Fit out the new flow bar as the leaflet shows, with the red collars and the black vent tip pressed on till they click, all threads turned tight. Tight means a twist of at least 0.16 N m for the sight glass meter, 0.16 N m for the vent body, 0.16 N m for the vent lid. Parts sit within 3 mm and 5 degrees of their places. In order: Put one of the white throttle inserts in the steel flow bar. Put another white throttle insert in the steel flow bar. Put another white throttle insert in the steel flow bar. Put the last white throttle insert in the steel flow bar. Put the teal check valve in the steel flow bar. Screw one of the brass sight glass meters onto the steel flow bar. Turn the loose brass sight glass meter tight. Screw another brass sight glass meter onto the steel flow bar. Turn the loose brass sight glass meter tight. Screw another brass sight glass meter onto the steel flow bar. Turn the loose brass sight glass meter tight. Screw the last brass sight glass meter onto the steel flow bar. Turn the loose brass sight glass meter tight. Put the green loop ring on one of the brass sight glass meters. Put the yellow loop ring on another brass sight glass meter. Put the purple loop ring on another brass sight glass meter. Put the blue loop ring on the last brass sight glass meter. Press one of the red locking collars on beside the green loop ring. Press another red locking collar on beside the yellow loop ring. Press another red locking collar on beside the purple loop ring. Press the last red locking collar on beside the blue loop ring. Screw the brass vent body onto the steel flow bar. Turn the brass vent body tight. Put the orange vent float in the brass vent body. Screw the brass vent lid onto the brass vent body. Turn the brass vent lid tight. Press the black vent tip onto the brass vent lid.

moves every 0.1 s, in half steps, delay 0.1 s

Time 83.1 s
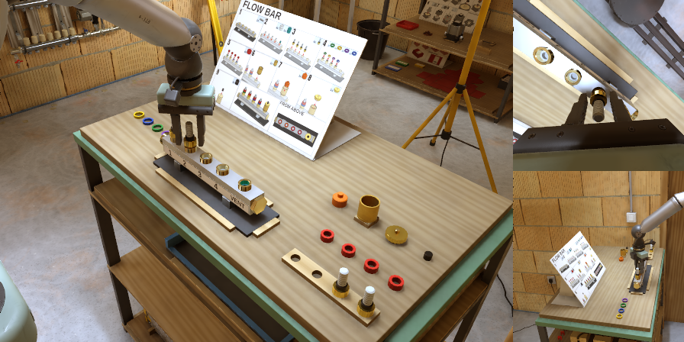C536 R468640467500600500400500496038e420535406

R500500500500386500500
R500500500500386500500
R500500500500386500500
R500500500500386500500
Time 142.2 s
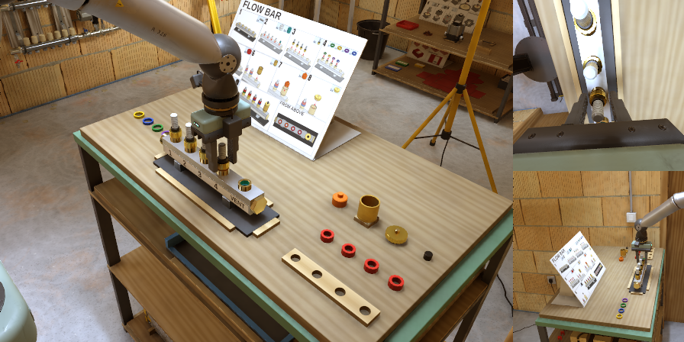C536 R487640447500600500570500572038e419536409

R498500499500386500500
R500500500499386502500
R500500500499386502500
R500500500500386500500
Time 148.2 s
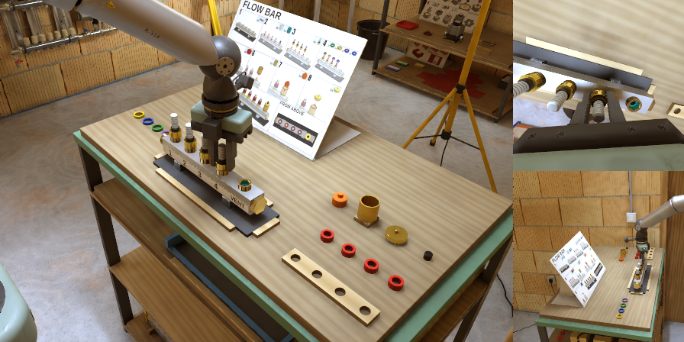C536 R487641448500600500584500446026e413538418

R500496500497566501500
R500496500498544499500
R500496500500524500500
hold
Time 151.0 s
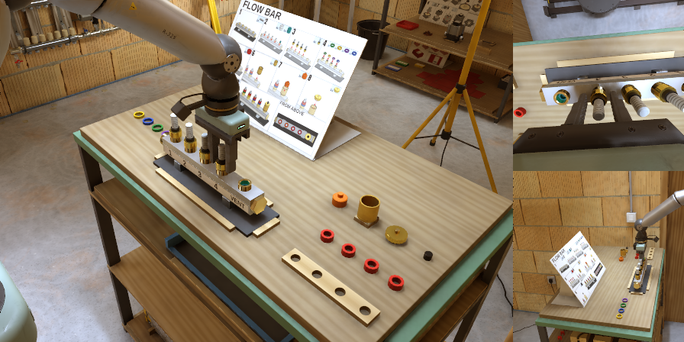C536 R487640447500600499424500566038e425535401

R500500500500386500500
R500502500499386502500
R500500500499386502500
R500500500502386501500
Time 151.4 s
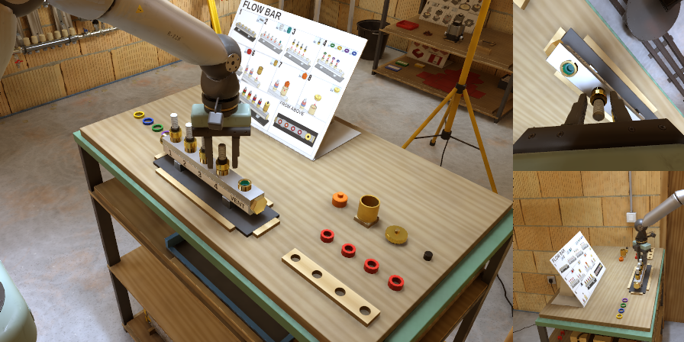C536 R487641447500600499401500485038e429535396

R500500500502386501500
R500500500500388500500
R500500500500386500500
R500500500500386500500
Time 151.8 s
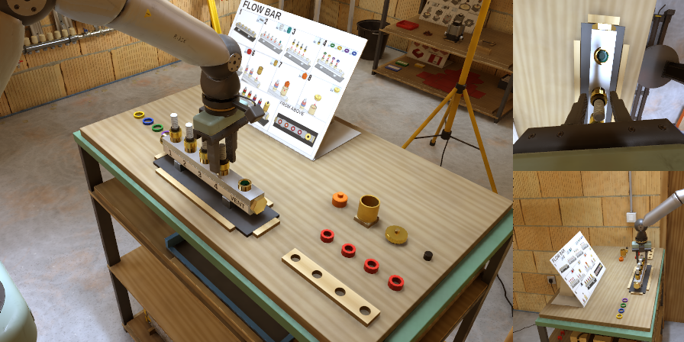C536 R487640447500600500447500415038e433536391

R500500500500386500500
R500500500500388500500
R500500500499398502500
R500500500499412502500
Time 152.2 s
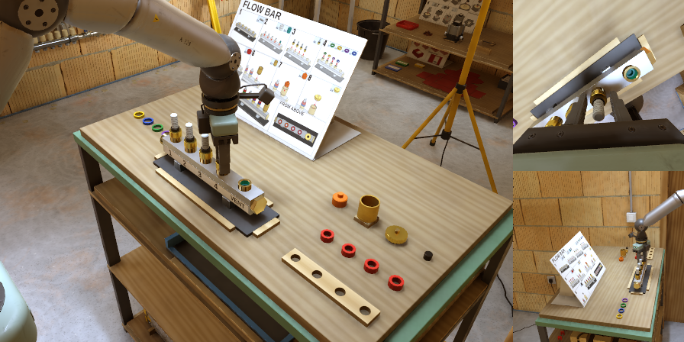C536 R487640447500600499529499404038e437538386

R500500500502434501500
R500500500502456501500
R500500500500476500500
hold
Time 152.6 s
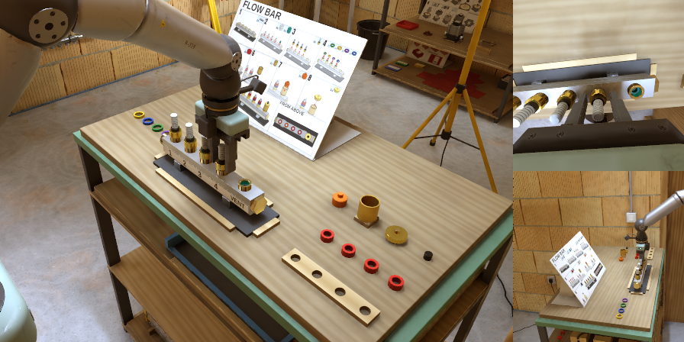C536 R487640447500600500568500427038e440539383

hold
hold
R500502500500502500462
hold
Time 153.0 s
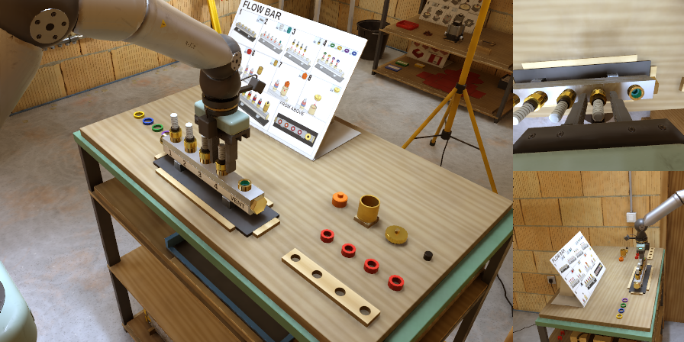C536 R487640447500600500569500428038e440539382

R500500500500500500500
hold
R502500501500502500500
R500500500500538500500
R500500500500584500500
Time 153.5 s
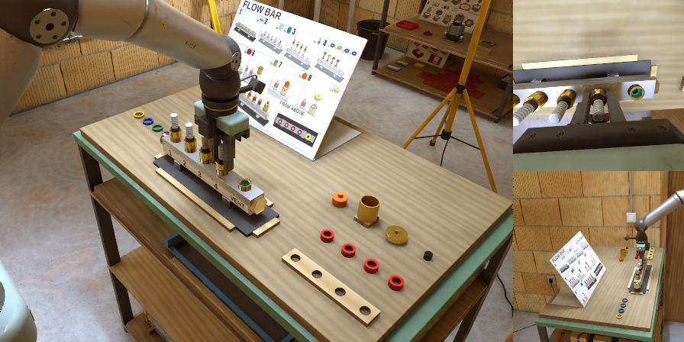C536 R487640447500600500568500427027e440539383

R500500500500608500500
R500500500500614500500
R500500500500616500500
R502500501498614499500
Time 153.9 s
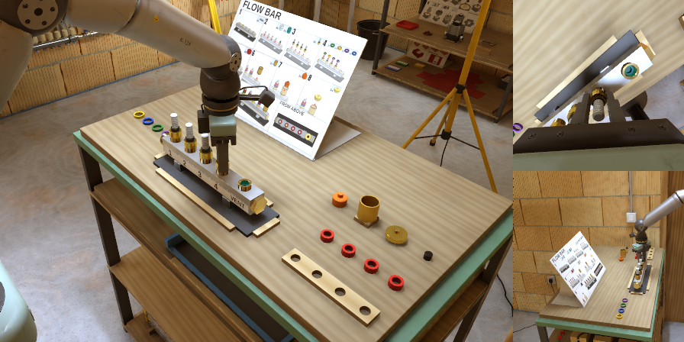C536 R487641447500600500502500400027e436537387

R502500501498614499500
R502500501498614499500
R502498501498614499500
R502498501498614499500
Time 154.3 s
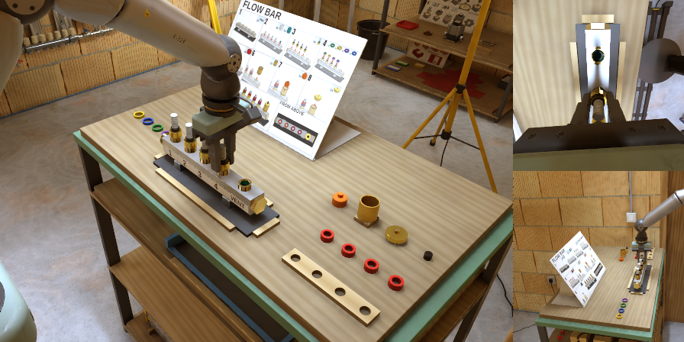C536 R487641447500600500432500427027e432536392

R502498501498614499500
R502498501498614499500
R502498501498614499500
R502498501498614499500
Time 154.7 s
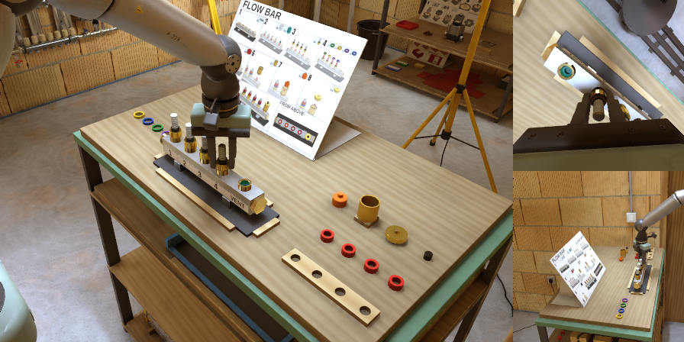C536 R487641447500600500401500515027e428535397

R502498501498612499500
R502498501498612499500
R502498501499614497500
R502498501499614497500
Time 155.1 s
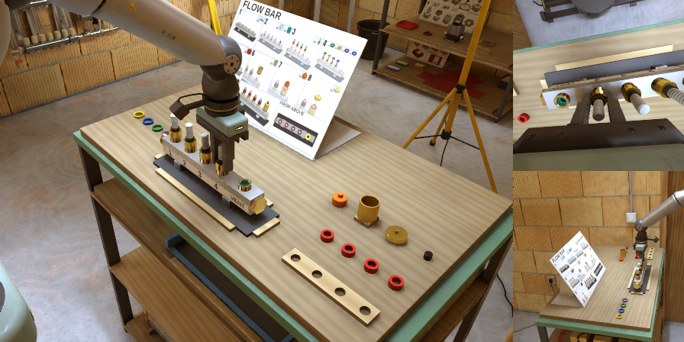C536 R487641447499600500447500585027e425535402

R502498501498614499500
R502498501498614499500
R502498501498614499500
R502498501498614499500
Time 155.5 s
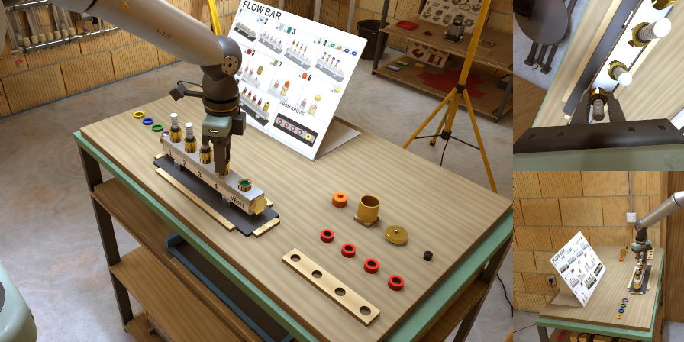C536 R487641447499600500531500595027e421536407

R502498501498614499500
R502498501498614499500
R500498500498614499500
R500496500498614499500
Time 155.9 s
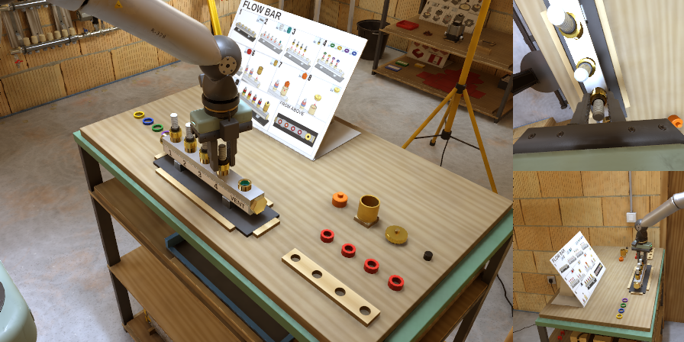C536 R487641447500600500588500548027e417537412

R500496500498614499500
R502496501498614499500
R502496501498604499500
R500496500500588500500
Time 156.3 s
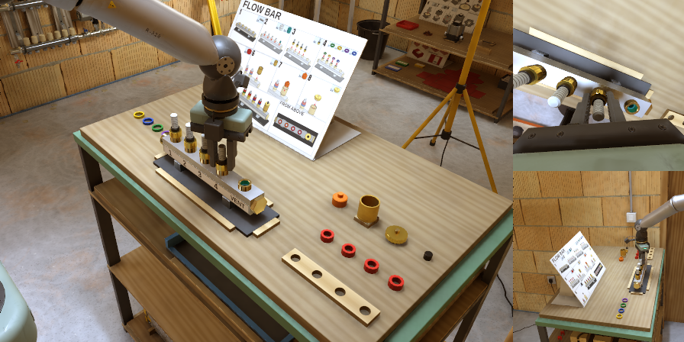C536 R487641447500600500589500455027e413539418

R501498498500568500500
R498498499500550500500
R500498500500528500500
hold
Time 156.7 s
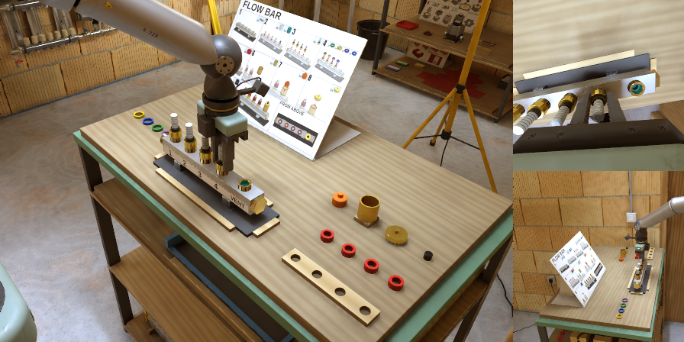C536 R487641447500600500556500417027e411540422

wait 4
R499498497
hold
hold
R499498497500502500512
hold
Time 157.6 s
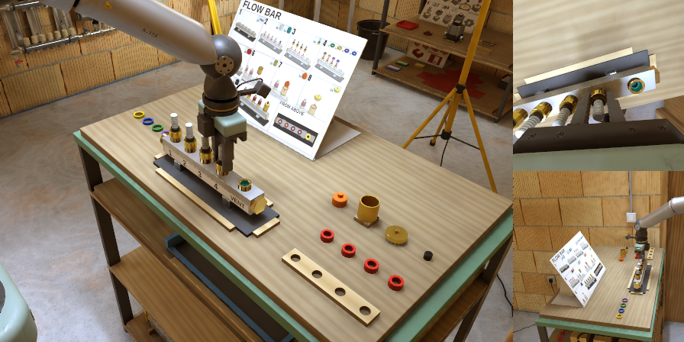C536 R487641447500600500553500415026e411540422

hold
hold
R500490500498492499500
R500468500500472500500
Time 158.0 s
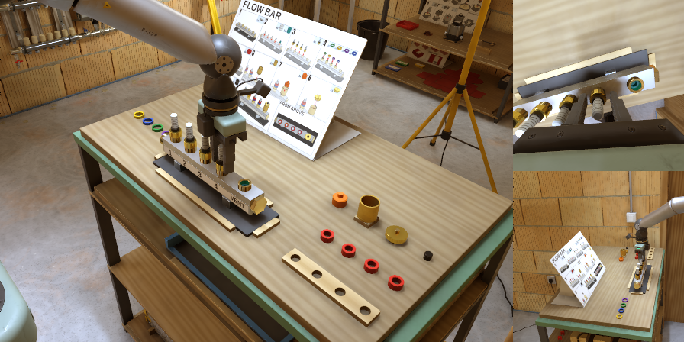C536 R487640447500600500552500415038e410540422

R499442502500448500500
R500418500500422500500
R496410507500404500500
R488420519500398500500
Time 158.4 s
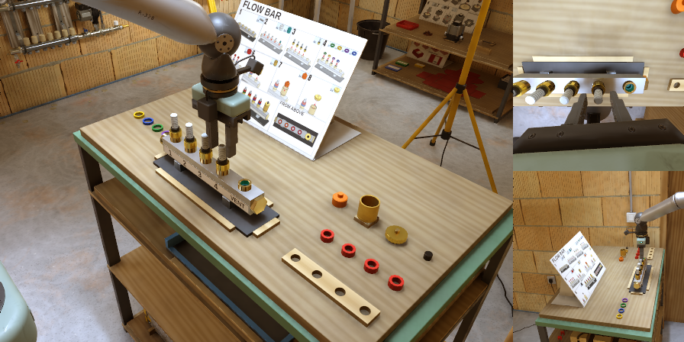C536 R487629447500600499580500440038e409536415

R474440540499396502504
R459464562499396502500
R450486576500396500500
R444502583500396500500
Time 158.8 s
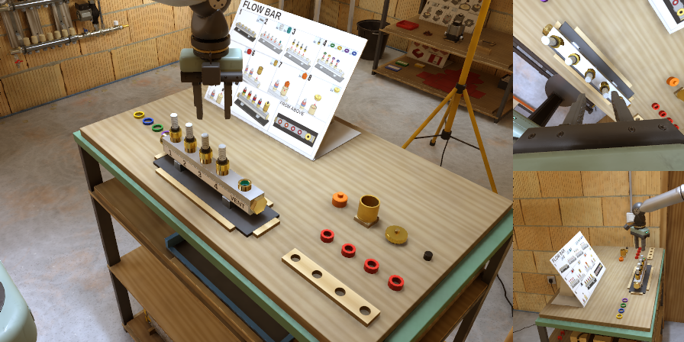C536 R481615456500600499599500514042e408532409

R443516585499398502500
R446526583499398502500
R446532581502396501500
R445534579502396501500
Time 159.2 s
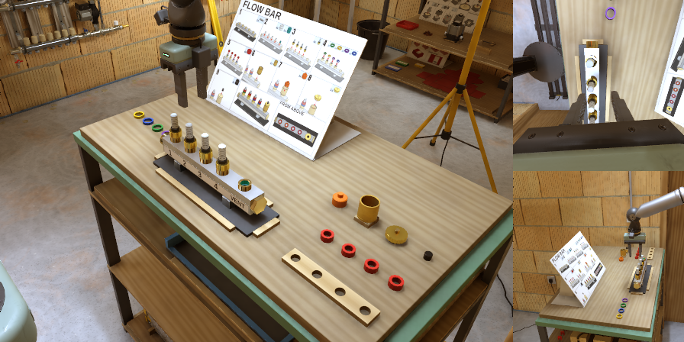C536 R469618474500600499560501580042e407534413

R448538578500398500500
R449544578499398502500
R449548574499396502500
R449552572502396501500
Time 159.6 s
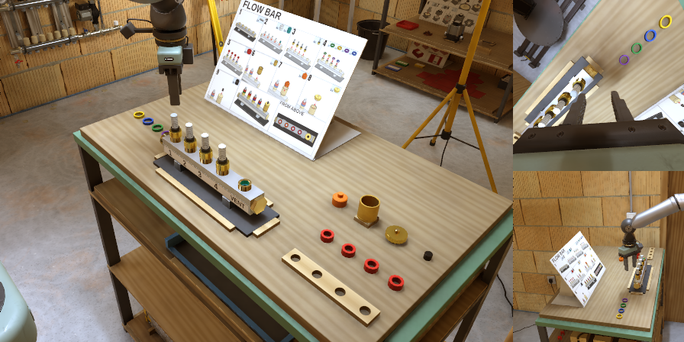C536 R457626491500600499485501599042e409539421

R452556571502398501500
R455560567502398501500
R459566562500402500500
R463570555500414500500
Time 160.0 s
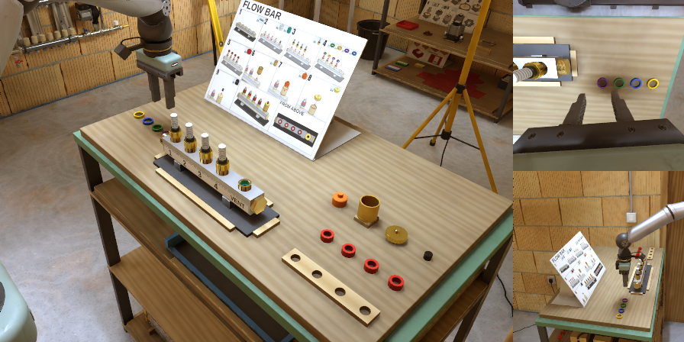C536 R447638507500600499419500559042e412548430

R471570543500430500500
R482556524502450501500
R492538510502470501500
R497518503500486500500
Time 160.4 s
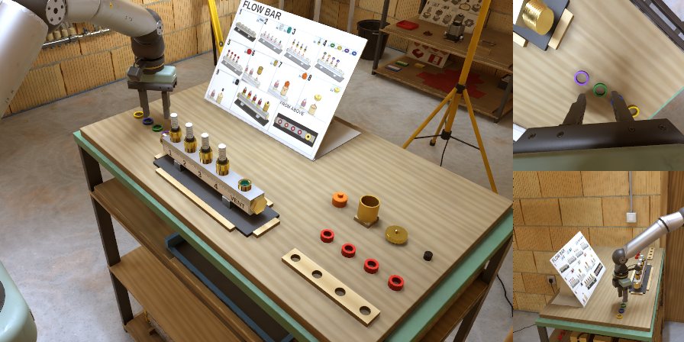C536 R440653516500600499400500509042e415557438

hold
hold
hold
hold
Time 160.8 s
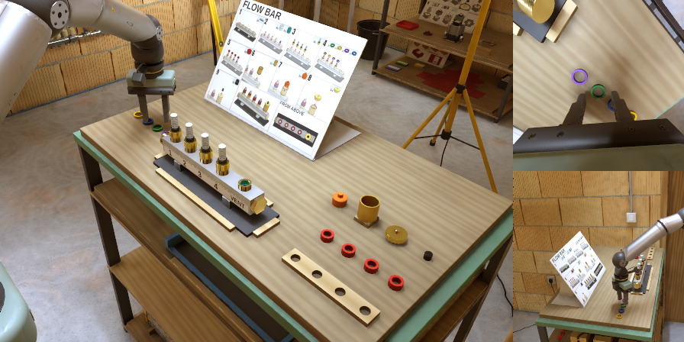C536 R440655517500600499400500503042e416559438

R501516498
R501530498
R501530498
R500520500
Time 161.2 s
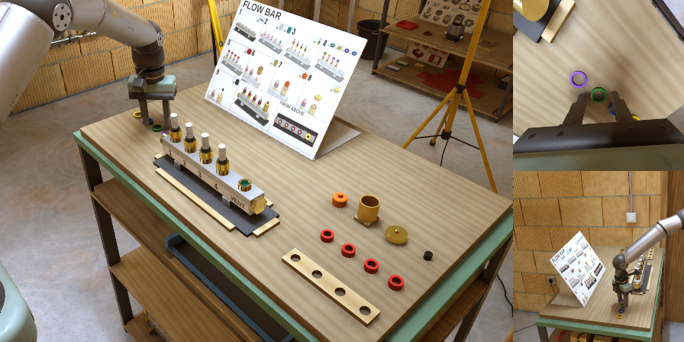C536 R440658517500600499400500503042e416560439

R500510500
hold
R500500500
R500500500502500501460
R500500500500500500460
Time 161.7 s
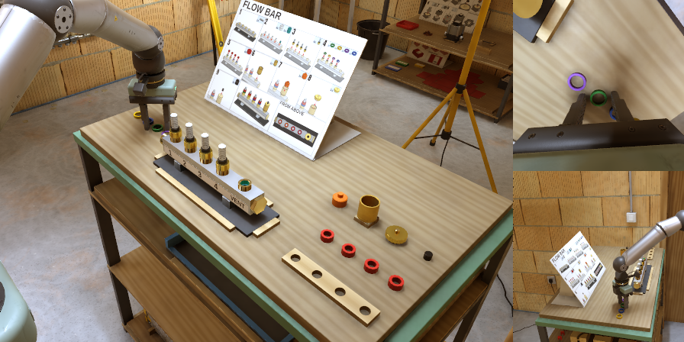C536 R440661516500600499400500503042e417561440

R500500500500500500460
R499500502500500500490
R500500500500500500490
R500500500500500500490
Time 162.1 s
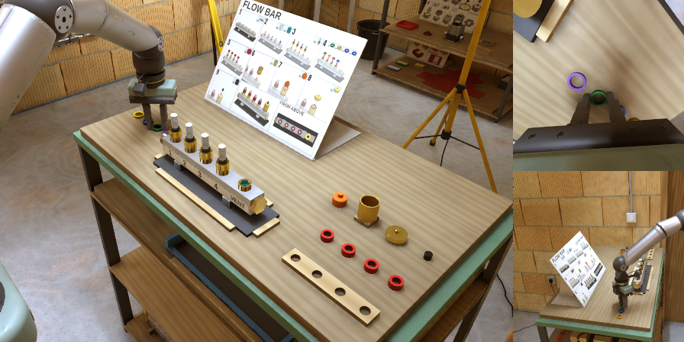C536 R440661517500600500400500503027e417561440

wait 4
R501468498
R504434495
R511408480
R518398464
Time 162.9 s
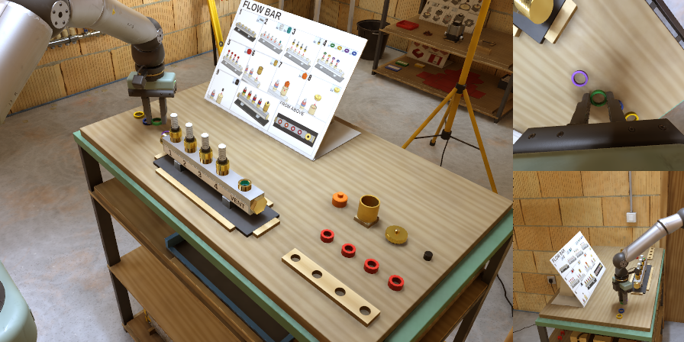C536 R440654516500600500400500503027e416558437

R527400443
R534412427
R540428416
R543440407
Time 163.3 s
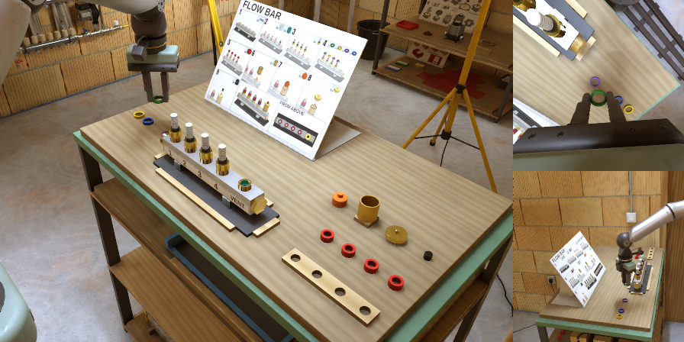C536 R446633505500600500400500503027e415544425

R548458402
R548476404
R534500427
R520518456
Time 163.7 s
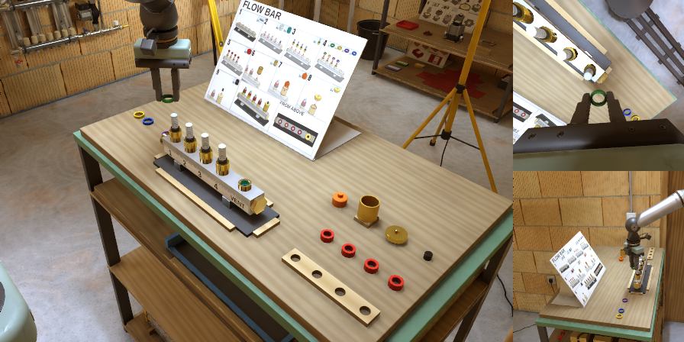C536 R456623484500600500400500503027e415534409

R511518480
hold
R500500500
hold
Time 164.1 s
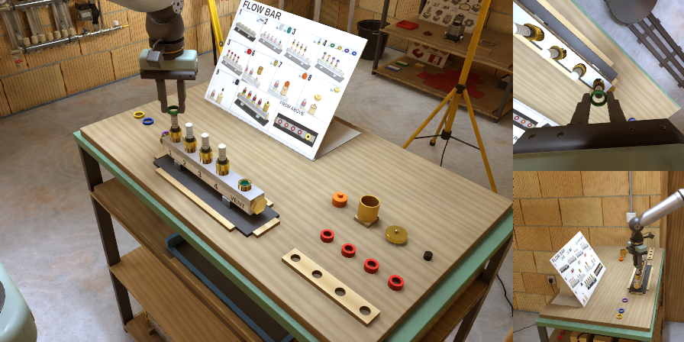C536 R459626477500600500400500503027e415533406

hold
hold
hold
R500502500
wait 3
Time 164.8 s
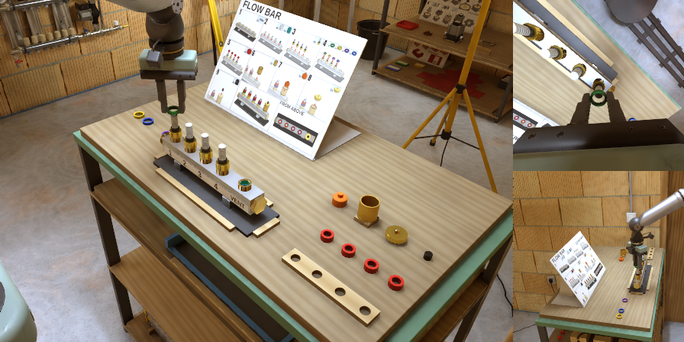C536 R459626478500600500400500503027e415533406

R499502502
R499506502
R499510502
R500516500
R500524500
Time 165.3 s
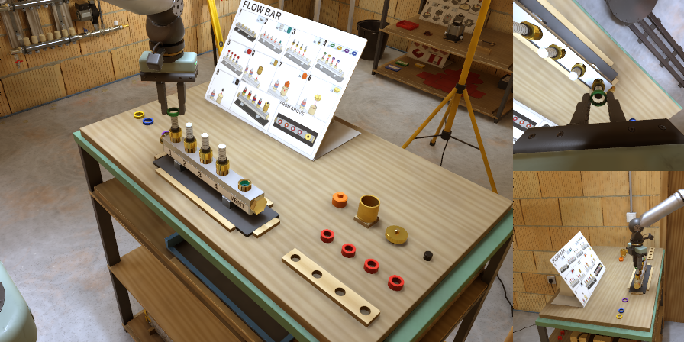C536 R459628478500600500400500503027e415533407

R500530500
R500532500
R500530500
R500524500
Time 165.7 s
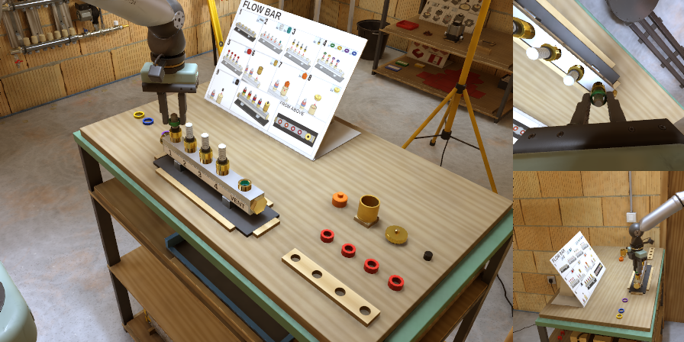C536 R459634478500600500400500503027e417535408

R500518500
hold
R500508500
hold
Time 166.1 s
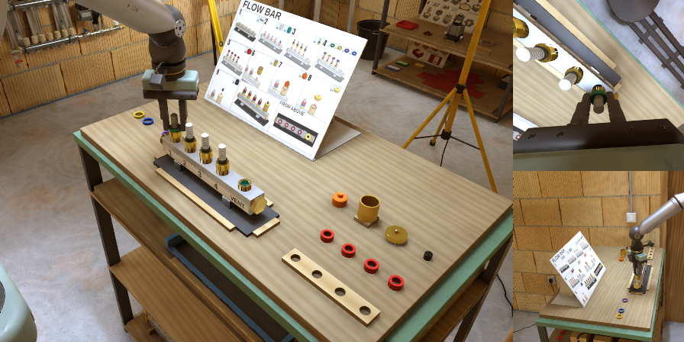C536 R459637478500600500400500503027e418536410

hold
R500500500500500500511
hold
hold
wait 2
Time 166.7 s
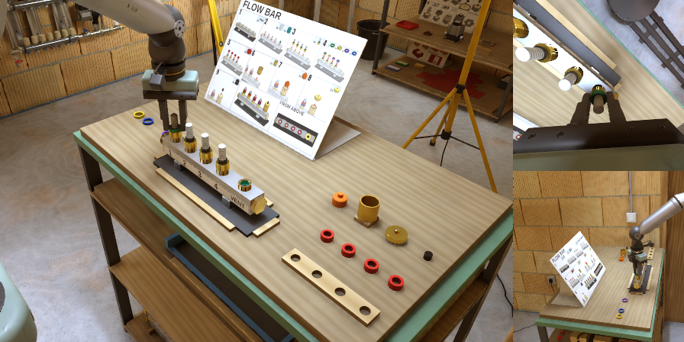C536 R459637478500600500400500503027e418536410

hold
R500482500
R500452500
R496434507
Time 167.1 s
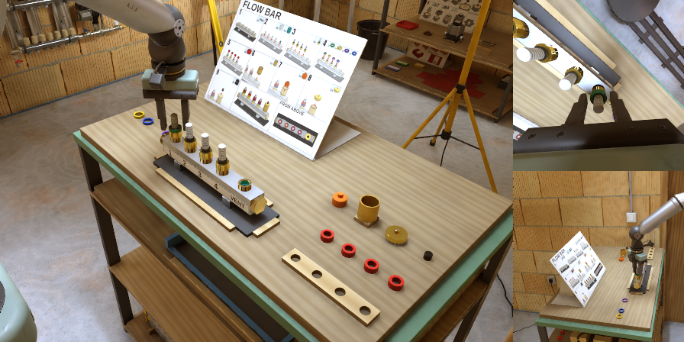C536 R459636478500600500400500503038e417535409

R489434522
R474454546500500500504
R455484574
R443514591
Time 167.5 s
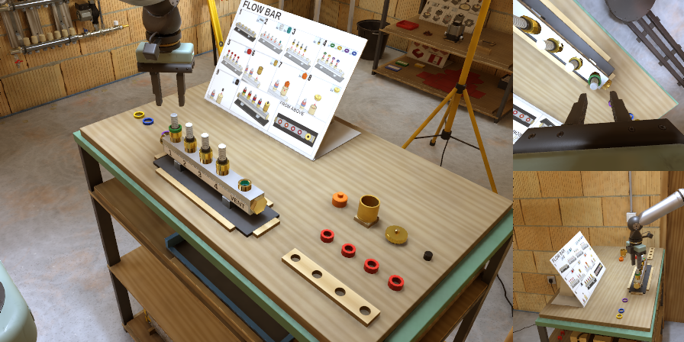C536 R456623483500600500400500503042e414534408

R441534597
R442544595
R445552593
R445558592
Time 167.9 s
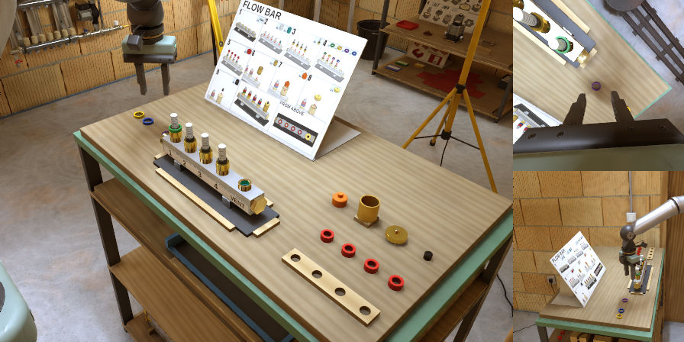C536 R443629503500600500400500503042e414542423

R446562588
R448566584
R451572581
R462570565
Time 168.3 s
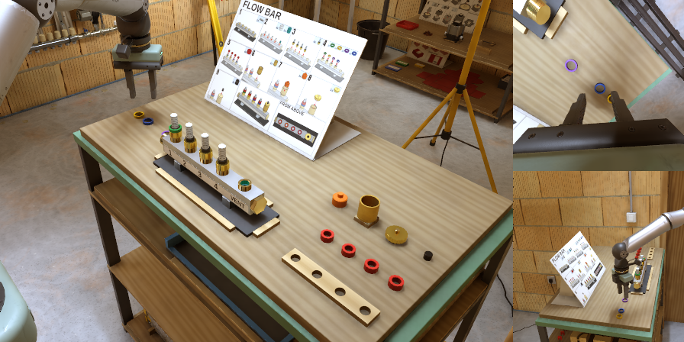C536 R431642523500600499400500503042e411557439

R475560544
R486538523
hold
R500502500
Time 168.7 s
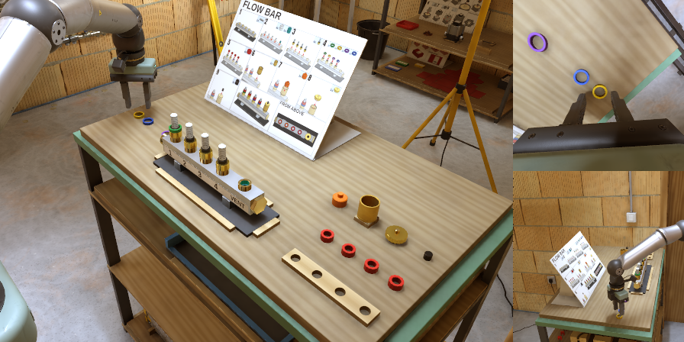C536 R425655533500600499400500503042e409570449

hold
hold
R500514500
R498528499
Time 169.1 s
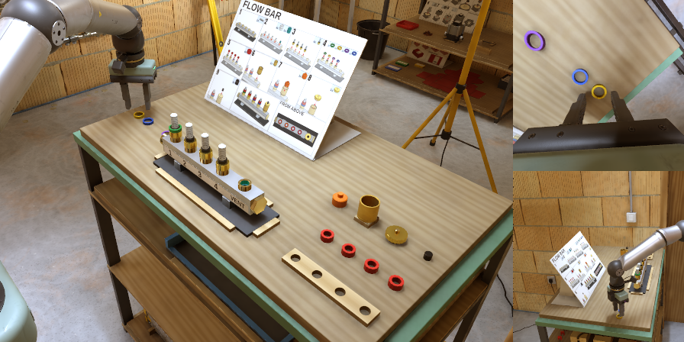C536 R425655533500600500400500503042e409570448

R499530497
R499520497
R500510500
hold
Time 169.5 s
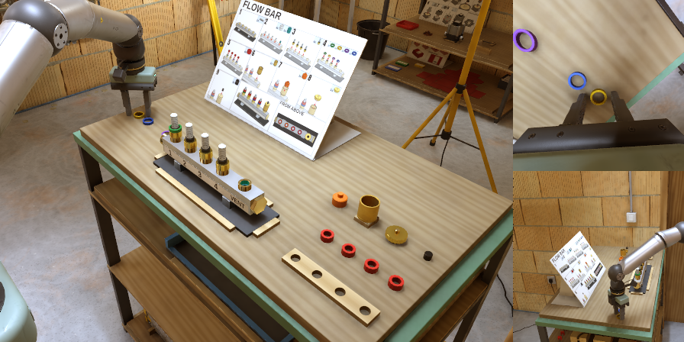C536 R425661533500600500400500503042e409571449

hold
R500500500499500502460
R500500500499500502460
R500500500500500500467
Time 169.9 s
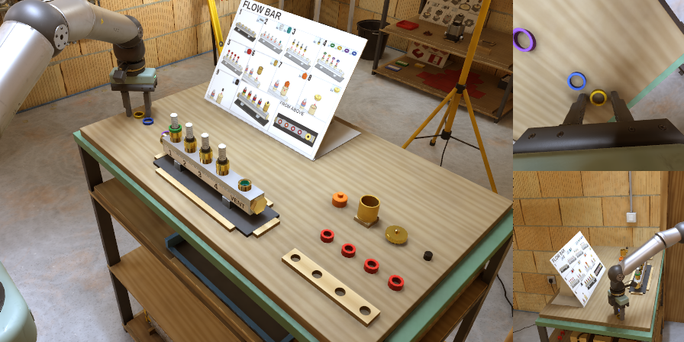C536 R425661533500600500400500503033e409572450

hold
hold
hold
R504468493
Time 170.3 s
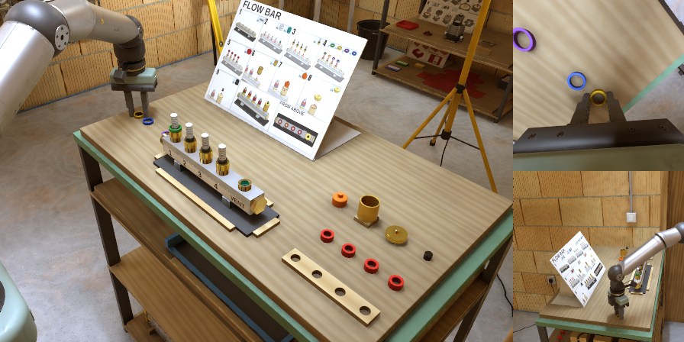C536 R425661533500600500400500503027e409572450

R512436483
R527416462
R539414443
R549420427
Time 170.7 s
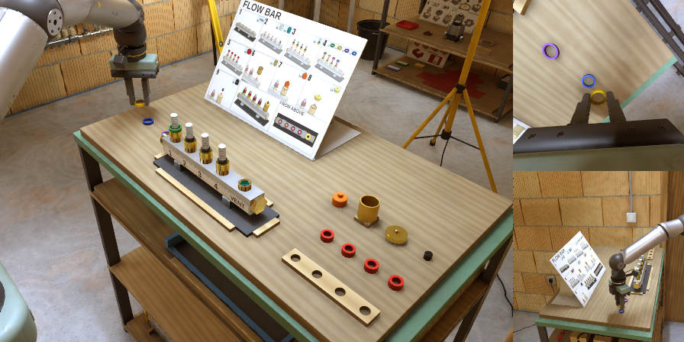C536 R429647528500600500400500503027e410564444

R554432417
R560442412
R561450408
R562458406
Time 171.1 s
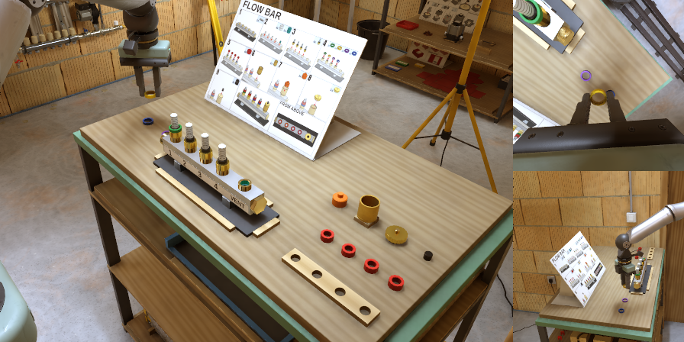C536 R441633509500600500400500503027e414548429

R564462405
R567468404
R567476402
R566484401
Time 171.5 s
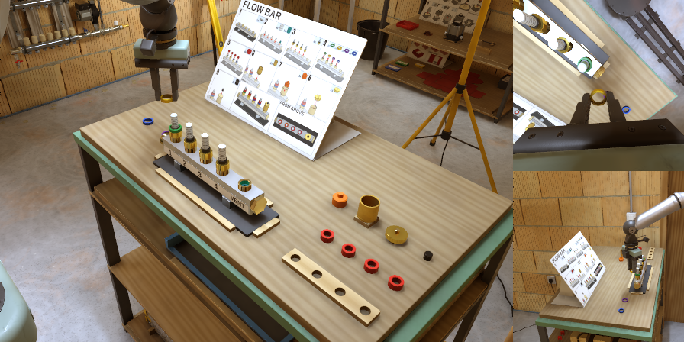C536 R455625488500600500400500503027e416537414

R562492405
R549508427
R532518454
R516514478
